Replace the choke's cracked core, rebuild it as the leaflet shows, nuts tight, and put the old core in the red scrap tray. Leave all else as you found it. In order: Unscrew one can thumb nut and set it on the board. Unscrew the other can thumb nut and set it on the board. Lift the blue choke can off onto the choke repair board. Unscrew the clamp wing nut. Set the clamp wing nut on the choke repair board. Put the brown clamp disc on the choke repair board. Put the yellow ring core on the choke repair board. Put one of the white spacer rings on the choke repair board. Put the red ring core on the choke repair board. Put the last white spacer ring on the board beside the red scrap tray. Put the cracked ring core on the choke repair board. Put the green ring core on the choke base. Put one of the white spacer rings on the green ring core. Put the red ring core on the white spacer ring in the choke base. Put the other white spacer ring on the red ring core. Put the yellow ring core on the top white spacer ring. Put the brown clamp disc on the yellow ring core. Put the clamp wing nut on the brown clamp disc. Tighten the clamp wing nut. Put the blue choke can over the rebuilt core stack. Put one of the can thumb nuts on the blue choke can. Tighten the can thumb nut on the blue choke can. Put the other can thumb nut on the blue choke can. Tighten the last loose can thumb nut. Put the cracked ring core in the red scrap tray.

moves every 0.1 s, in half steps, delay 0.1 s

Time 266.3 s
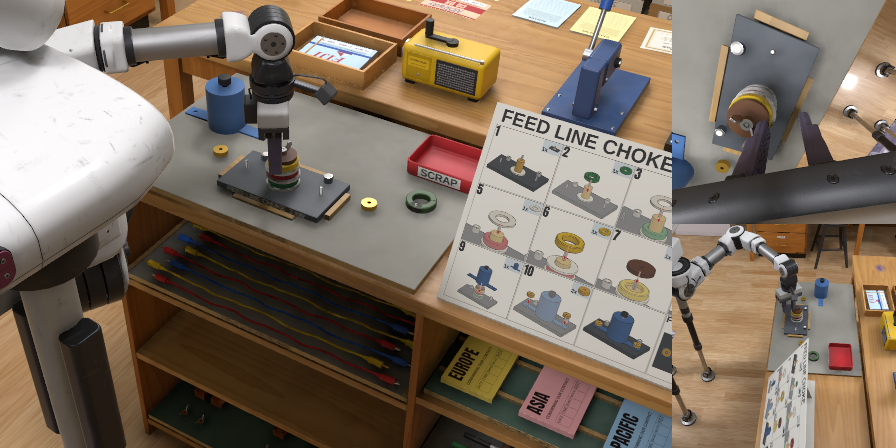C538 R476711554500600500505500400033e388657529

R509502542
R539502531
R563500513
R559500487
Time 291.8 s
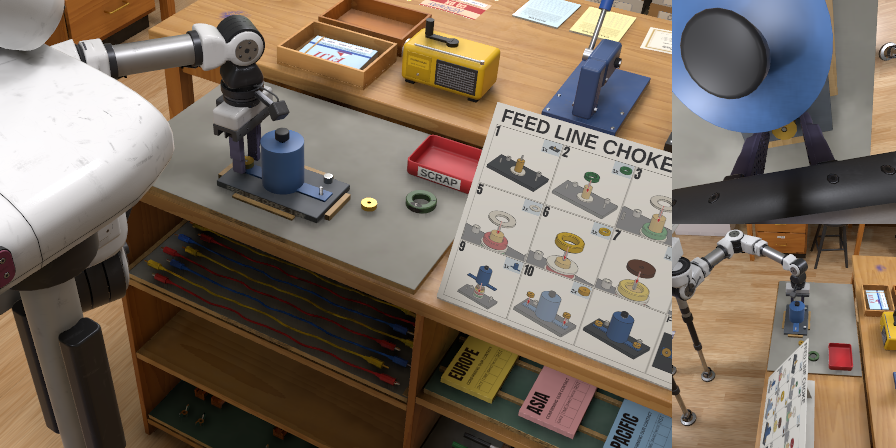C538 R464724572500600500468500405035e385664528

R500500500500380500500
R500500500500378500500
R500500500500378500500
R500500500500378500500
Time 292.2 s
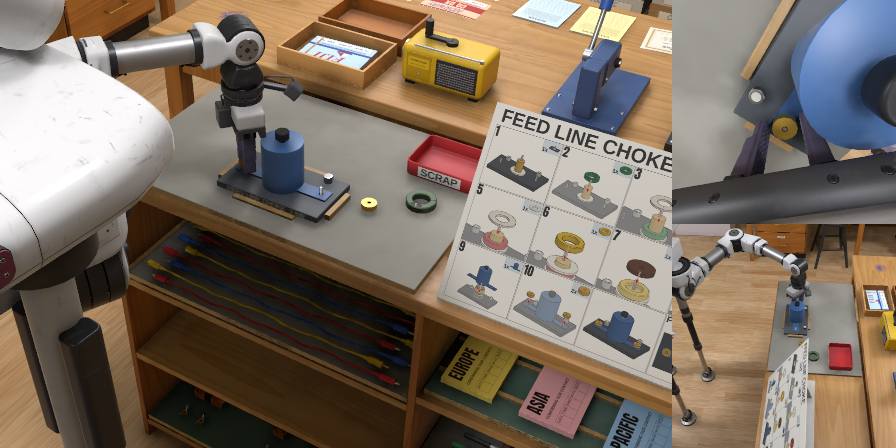C538 R464724572500600500550500413035e385662528

R500500500498378499500
R500500500498378499500
R500500500500378500500
R500500500500380500500
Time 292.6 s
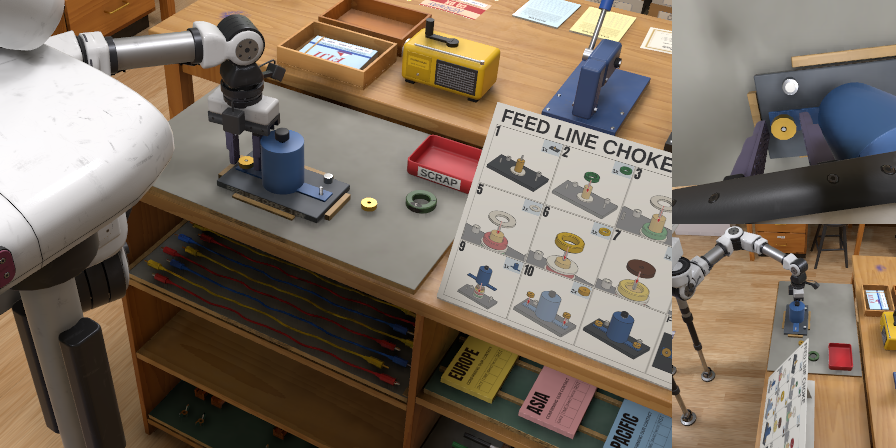C538 R464724572500600500598500480035e385659527

R500498500500380500500
R498500499500378500500
R500500500500378500500e501488498
R500500500500378500500
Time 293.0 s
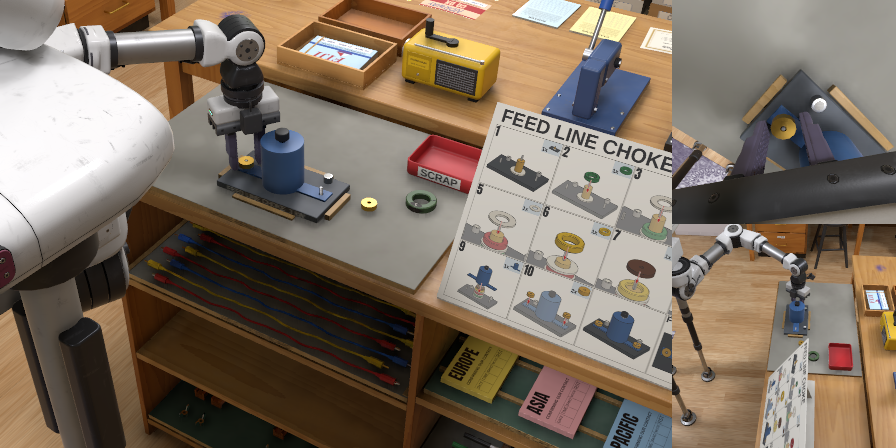C538 R464724572500600500580500560035e386655527

R500500500498386499477
R500500500500426500500
R500500500500470500500
hold
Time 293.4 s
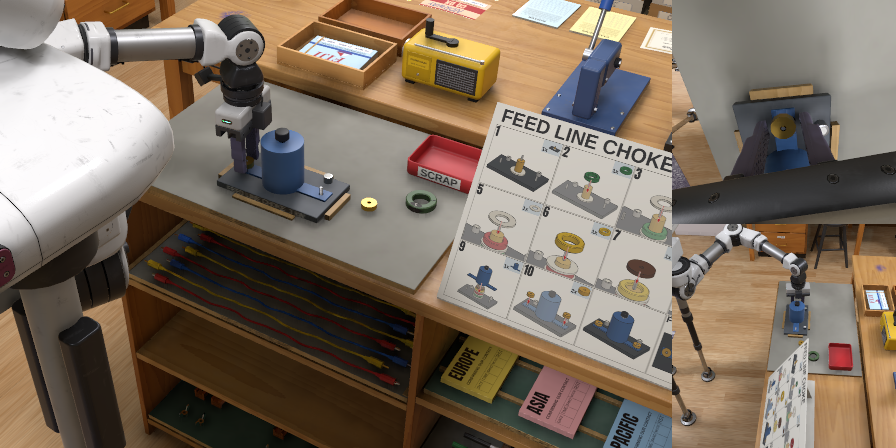C538 R464724572500600500537500593035e386653527

hold
hold
hold
hold
R502500501501548498490
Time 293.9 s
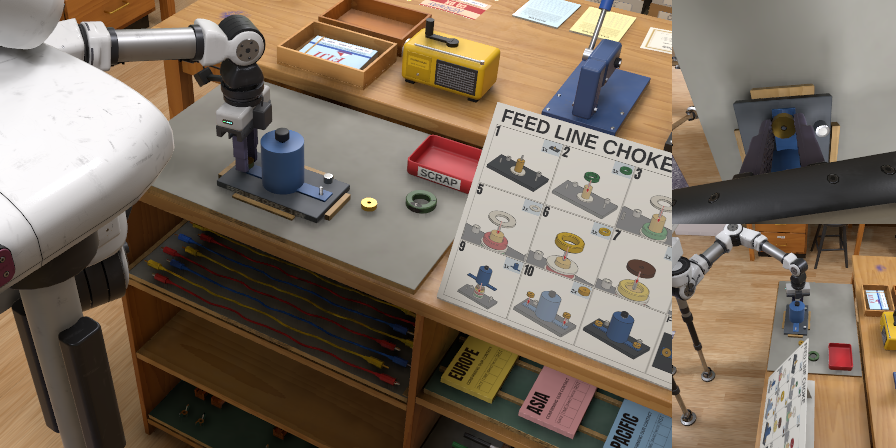C538 R464724572500600500537501593024e386653527

R502500501501596498500
R502500501501622498500
R502500501503624500500
R502500501503626500500
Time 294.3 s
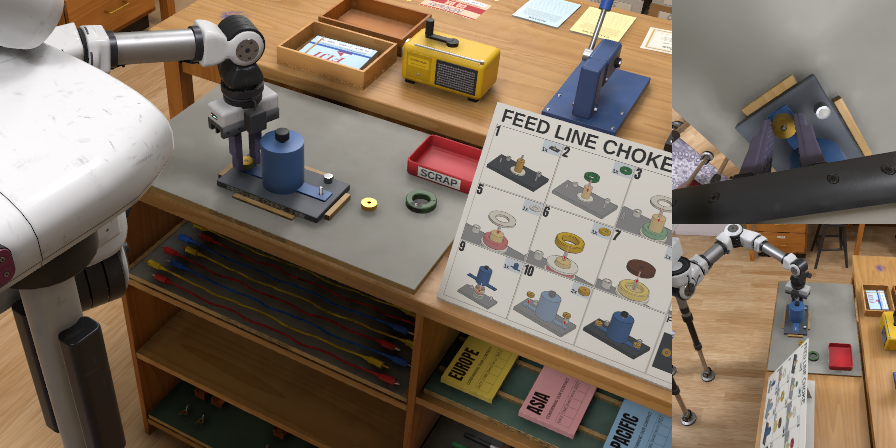C538 R464724572500600500590500543024e386656527

R502500501501626498500
R502500501500626500500
R502500501500624500500e496522502
R502500501501624498500
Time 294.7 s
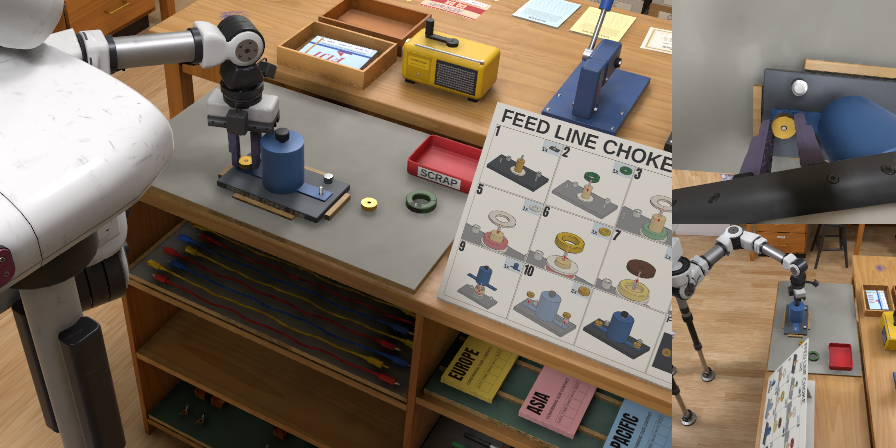C538 R464724572500600500591500459024e385660527

R502500501501626498500
R502500501501626498500
R503500503503626500500
R503500503503624500500
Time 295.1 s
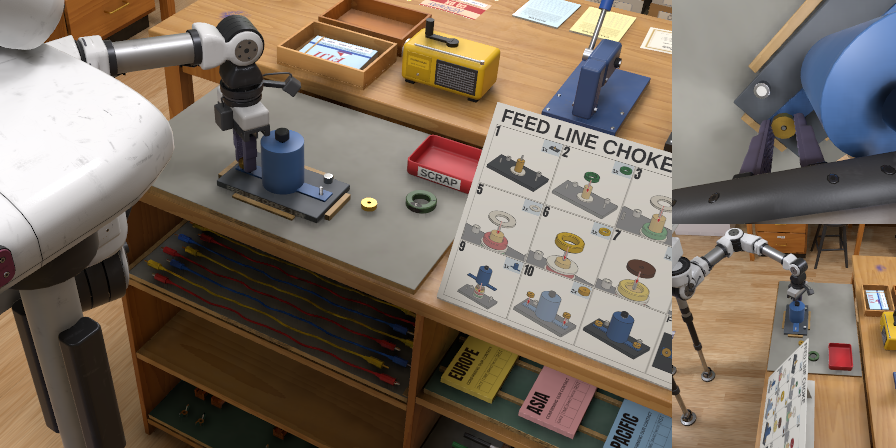C538 R464724572500600500527500404024e385663528

R502500501503624500500
R503500500501626498500
R503500500500626500500
R503500500503624500500
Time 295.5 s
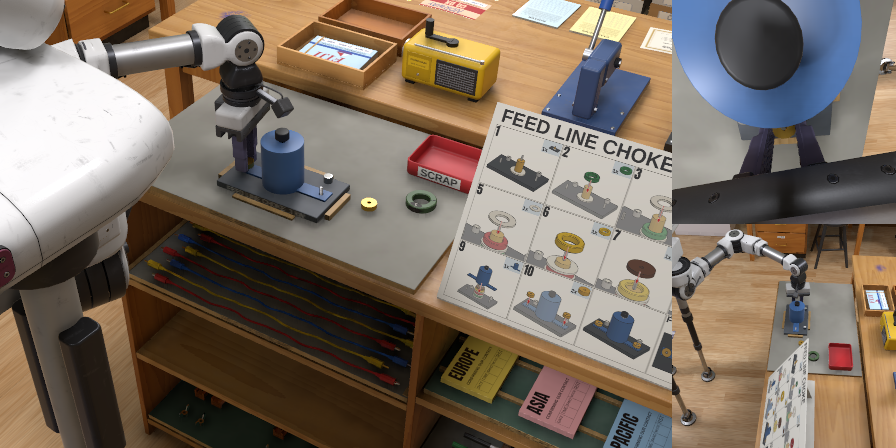C538 R464724572500600500444500417024e384665528

R503500500501624498500e497516500
R503500500500626500500
R503500500500618500500
R503500500500576500500
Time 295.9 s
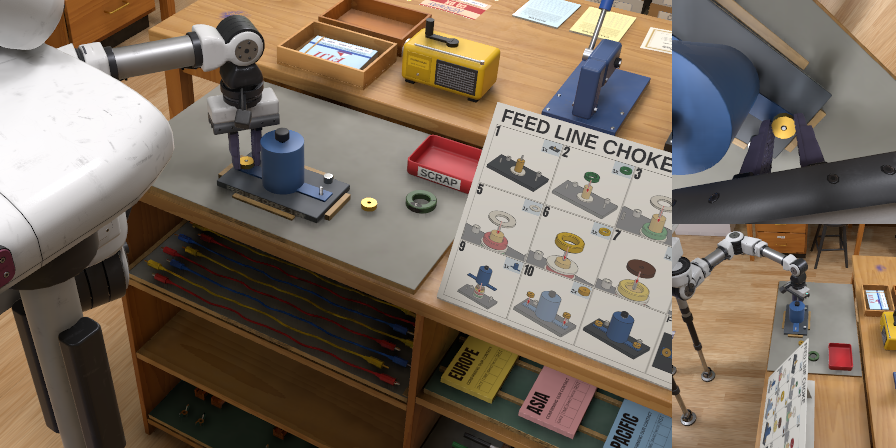C538 R464724572500600500401500488024e384667528

R503500500500532500500
hold
hold
R501500498500538500500
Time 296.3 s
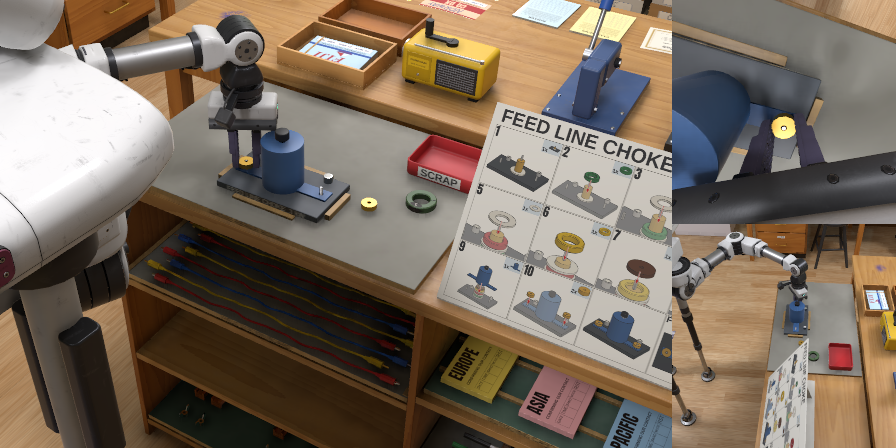C538 R464724572500600500400500502024e384667528

R501500498500570500500
R501500498500558500500
R501500498500524500500
hold
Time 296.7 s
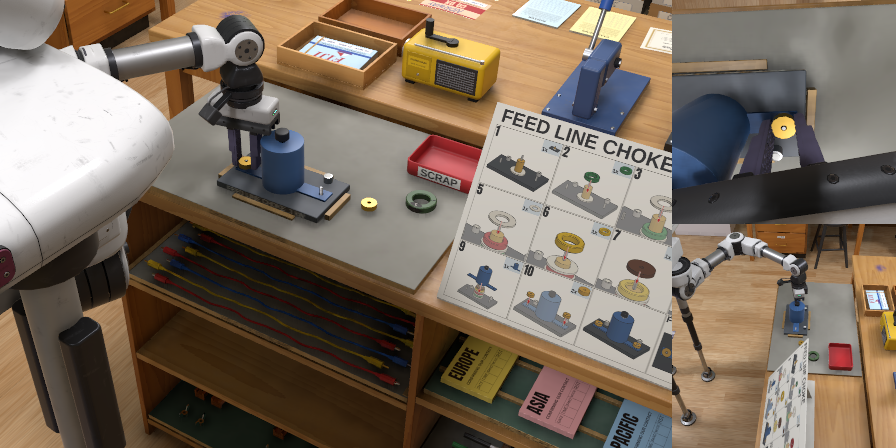C538 R464724572500600500406500535024e384668528

hold
R501500498500538500500
R501500498500572500500
R500500500500560500500
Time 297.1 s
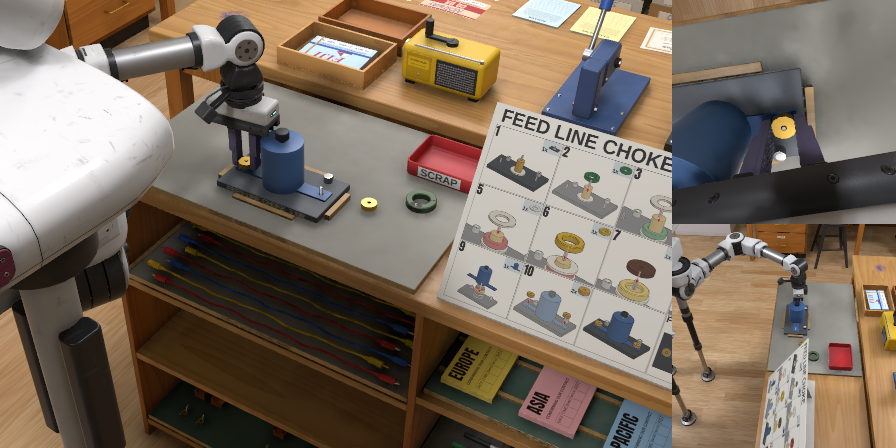C538 R464724572500600500417500556024e384668528

R500500500500526500500
hold
hold
R500500500500500500511
hold
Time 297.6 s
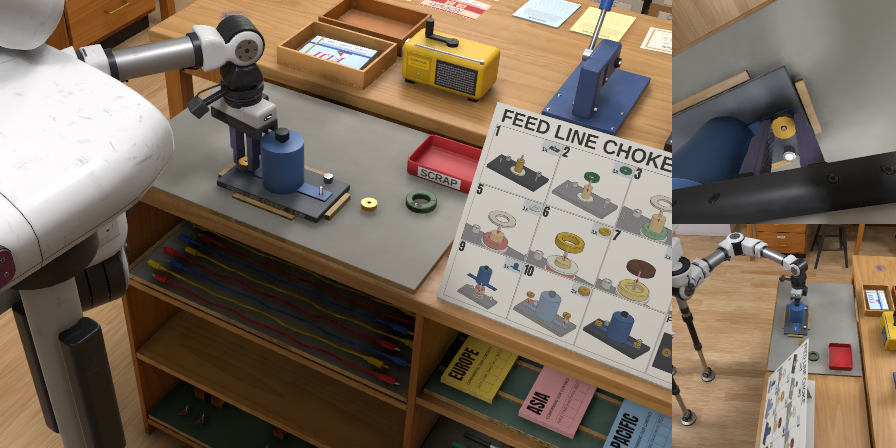C538 R464724572500600499424500565024e384668528

hold
hold
R500500500500492500500
R500500500500452500500
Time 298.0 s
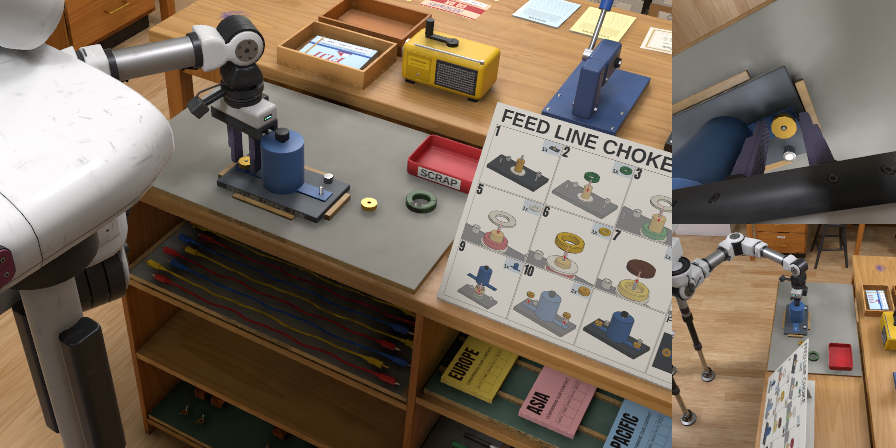C538 R464724572500600499424500565035e384668528

R500500500500408500500
R500500500500382500500e500500500
R500500500500376500500
R500500500500374500500
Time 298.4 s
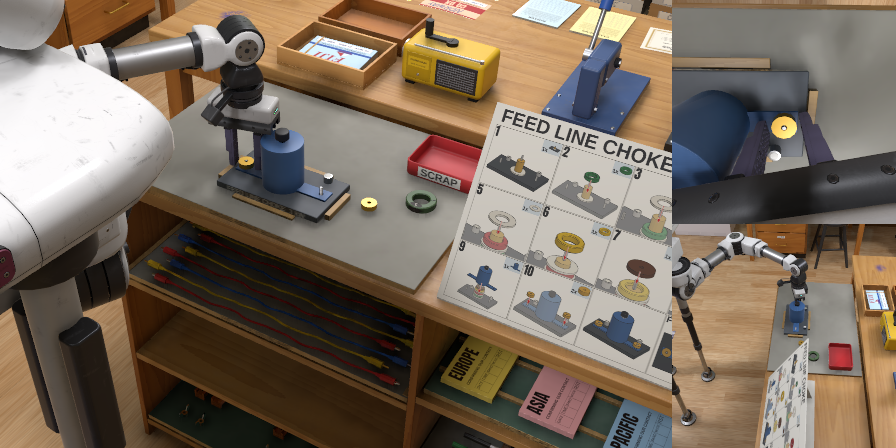C538 R464724572500600500400500508035e384668528

R500500500500374500500
R501500498498374499500
R500500500498376499500
R500500500500376500500
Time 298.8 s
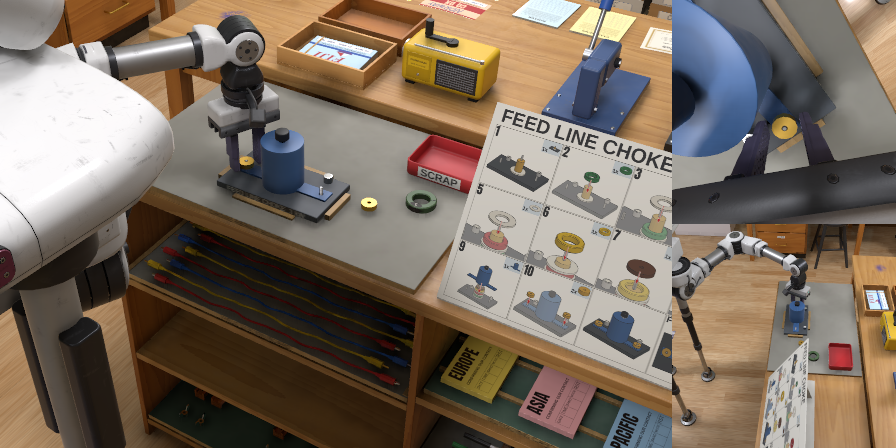C538 R464724572500600500431500428035e385666528

R500500500500376500500
R500500500500374500500
R500500500500382500465
R500500500500424500500
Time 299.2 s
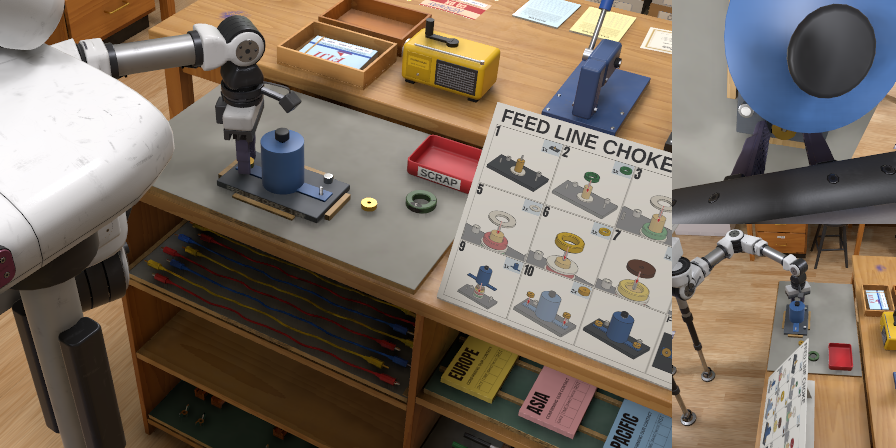C538 R464724572500600500510500401035e385663528

R500500500501468498500
hold
R500498500500500500500
hold
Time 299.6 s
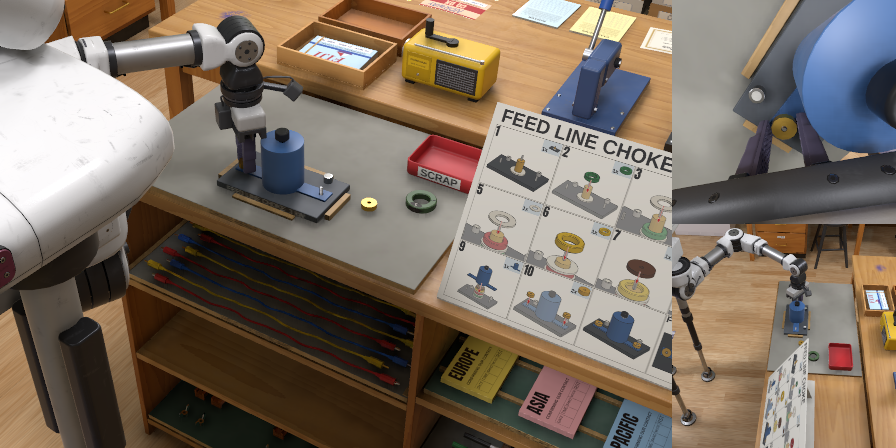C538 R464724572500600500533500406026e385662528

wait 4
R502498501
hold
hold
R502496501500528500500
R502496501500550500500
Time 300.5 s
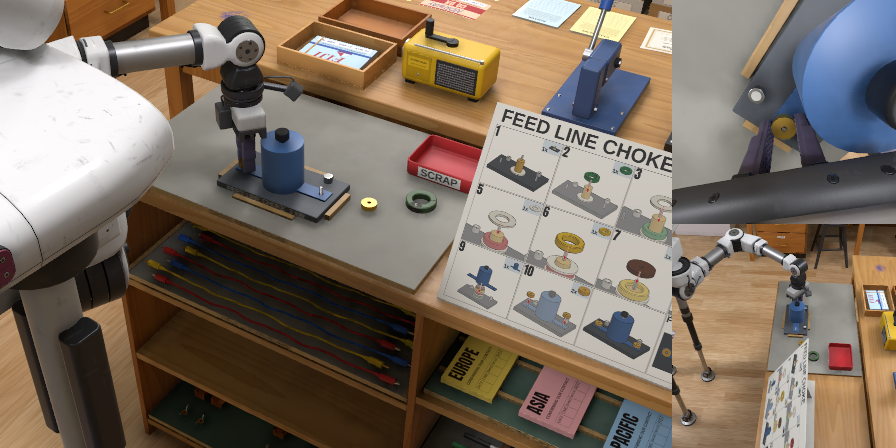C538 R464724572500600500528500404025e385663528

R500498500500542500500
hold
R499498502500504500500
hold
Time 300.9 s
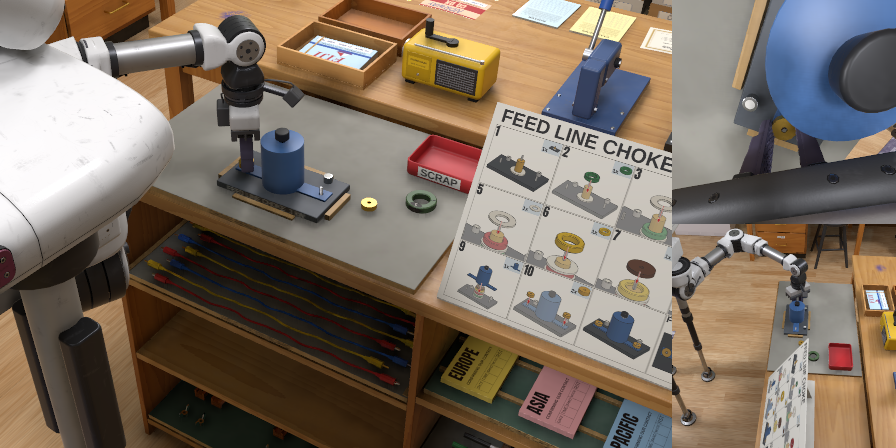C538 R464724572500600500509500400024e385663528

hold
R499498502500528500500
R499498502500550500500
R499498502500542500500
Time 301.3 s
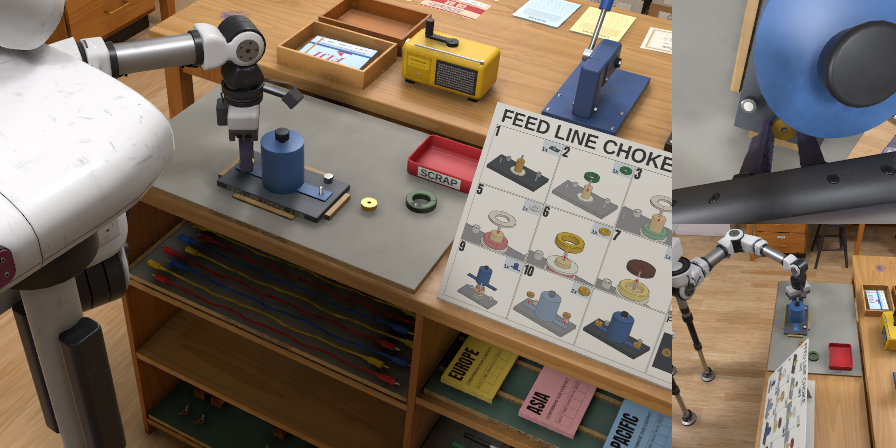C538 R464724572500600499493499400024e385663528

hold
hold
hold
R499498502503530500500
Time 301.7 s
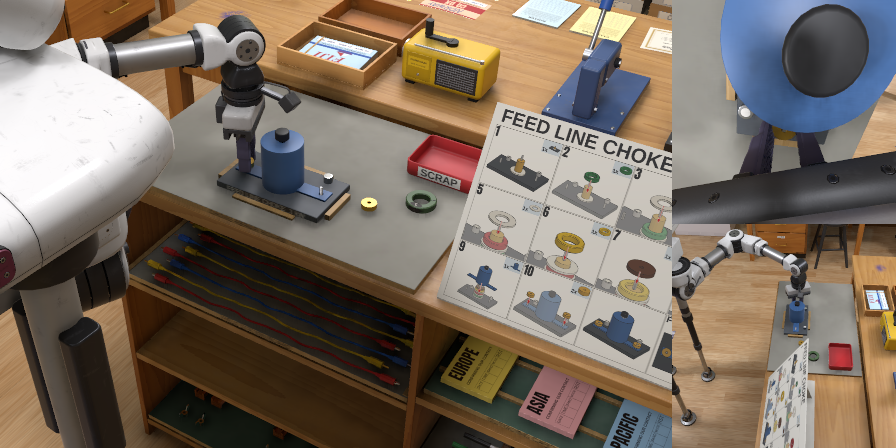C538 R464724572500600499486499401024e385664528

R499498502503552500500
R499498502502544501500
hold
hold
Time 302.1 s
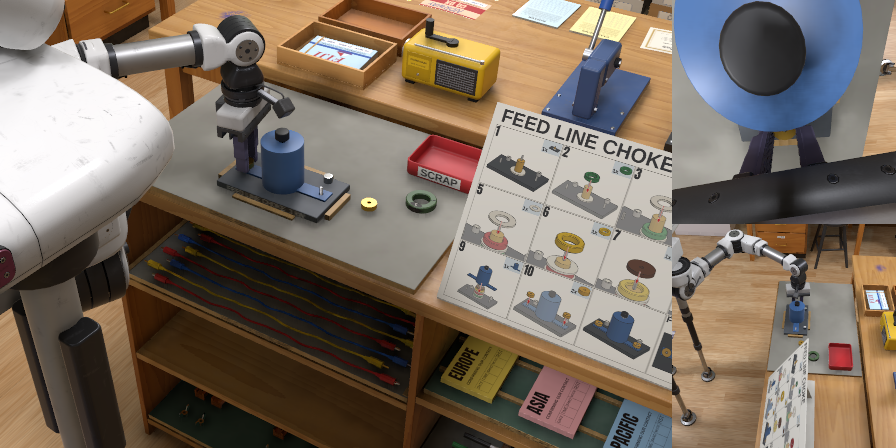C538 R464724572500600500463500407024e385664528

hold
R499498502501504498511
hold
hold
hold
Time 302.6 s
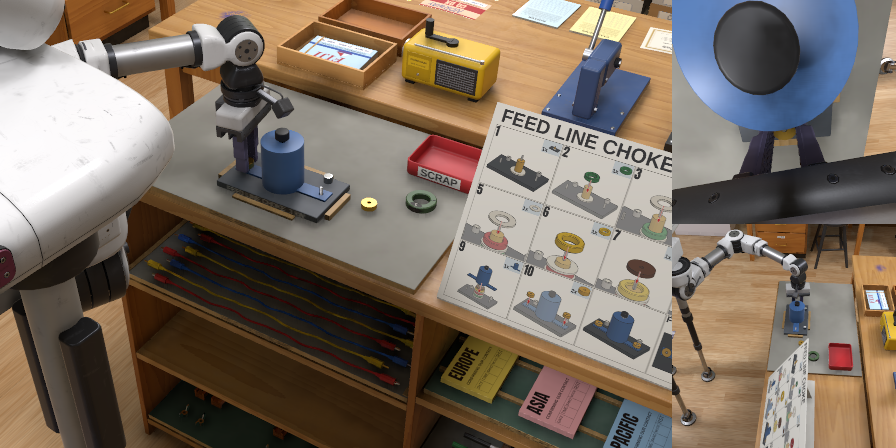C538 R464724572500600500462500408034e384664528

hold
hold
R500484500
R500454500
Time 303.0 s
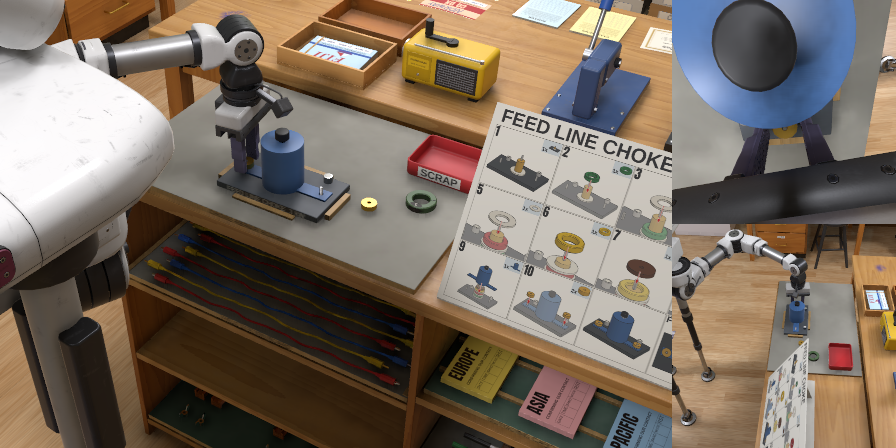C538 R464723572500600500461500408035e384664528

R500426500e503472497
R500412500
R506412500499494502500
R514416496499482502500
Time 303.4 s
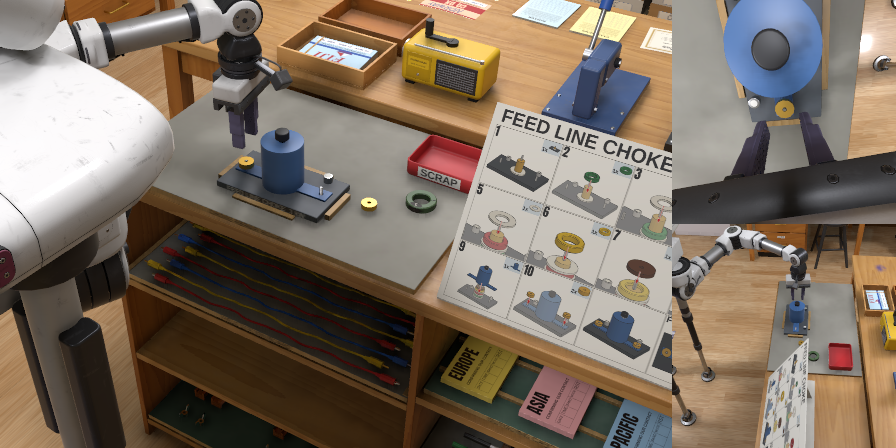C538 R464707572500600500462500407035e385657527

R534432485500468500500
R562452472500456500500
R589472461500448500500
R605486456500442500500
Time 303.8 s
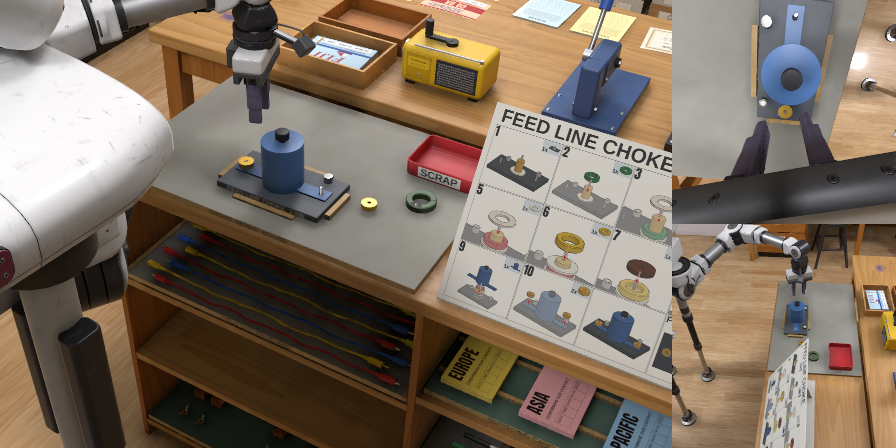C538 R476696567500600500489500401035e394649529

R606496454500440500500
R607500453498438499500
R607504453498438499500
R607510453498440499500
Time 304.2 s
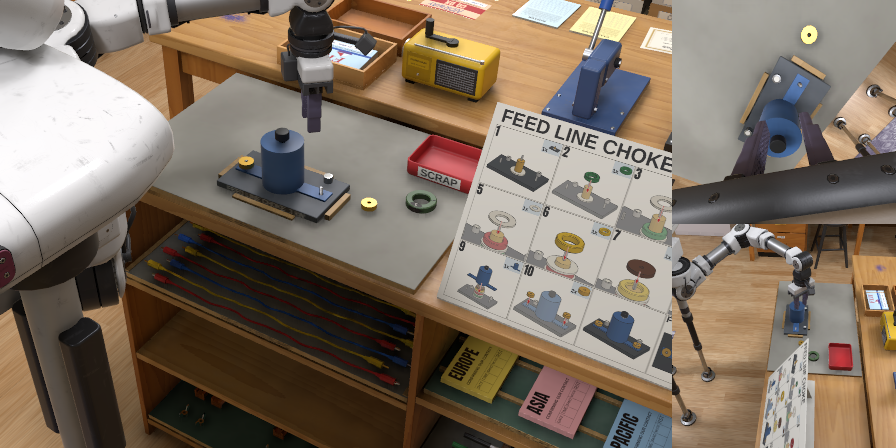C538 R497695558500600500532500405035e411645532

R598526458500442500500
R583550466501442498500
R558574476501442498500
R533596486501442498500
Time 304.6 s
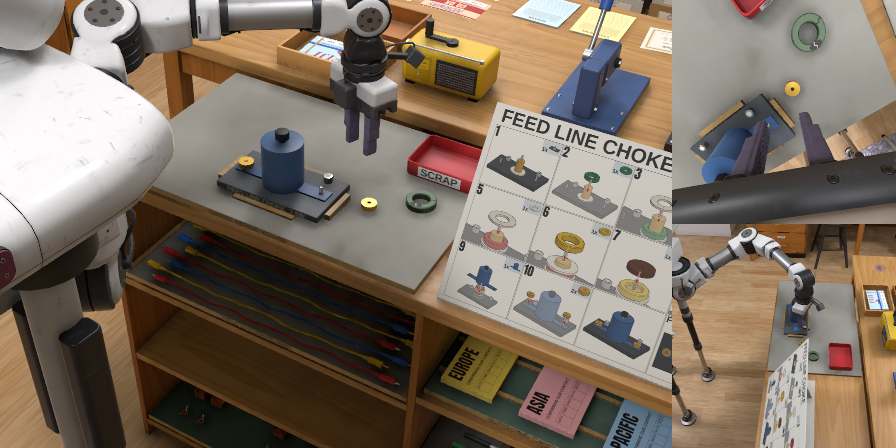C538 R514705551500600500567500426035e425646534

R514596493500448500500
R505580497498460499500
R501550498498474499500
hold
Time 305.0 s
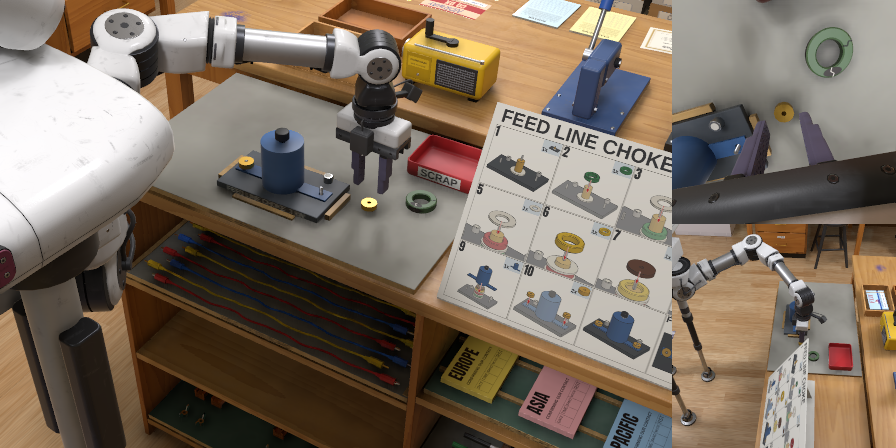C538 R516721550500600500586500448035e427651536

hold
hold
hold
R500516500
R500532500
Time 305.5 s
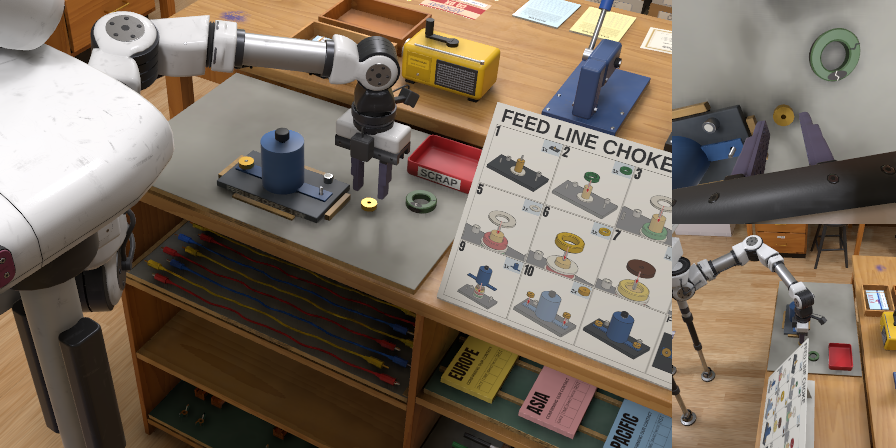C538 R516721550500600500586500449035e427652536

R500538500
R500528500501500498477
R500516500
hold
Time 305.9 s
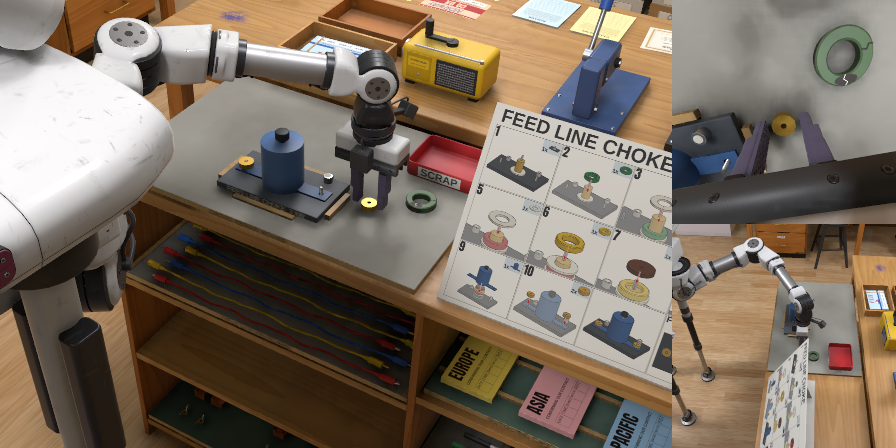C538 R516728550500600500586500449035e427655536

R500502500
hold
hold
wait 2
R497476500499478502500
